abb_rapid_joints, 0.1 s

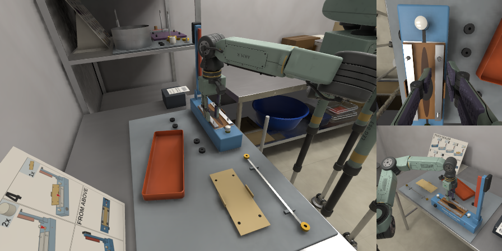R joints -65 112 78 108 65 94 -153, 668 46 914, 0 0 -100, 96 28 0, 28. Torso joints 562. Base. Camera 749 674 1281, 2 -84 -55, -100 2 -6
MoveAbsJ [-64.5,112.0,78.1,108.2,65.4,93.9,-153.2], vmax, fine, tool0;
g_MoveTo 27.9;
Set_torso [562.4];
Set_base [0.0,0.0,0.0];

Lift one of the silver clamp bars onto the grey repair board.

MoveAbsJ [-64.6,111.7,78.5,108.5,65.7,93.6,-153.3], vmax, fine, tool0;
